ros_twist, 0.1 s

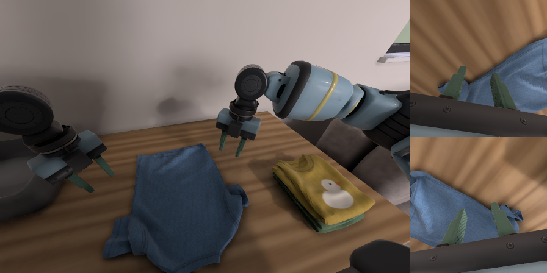R 527 -186 863, -1 13 -99, -66 -75 -9, 43. L 522 187 855, -1 -12 -99, 66 -75 9, 43. Base. Head -16 38. Camera 242 -23 1167, 76 -21 -62, -27 -96 0

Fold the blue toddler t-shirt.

right_twist: {linear: {x: -0.109, y: -0.003, z: 0.005}, angular: {x: -0.13, y: -0.10, z: 0.72}}
right_gripper: {position: 0.043}
left_twist: {linear: {x: -0.113, y: -0.001, z: 0.004}, angular: {x: 0.09, y: -0.04, z: -0.72}}
left_gripper: {position: 0.043}
cmd_vel: {linear: {x: 0.000, y: 0.000}, angular: {z: 0.00}}
head: {pan: 0.00, tilt: 0.00}
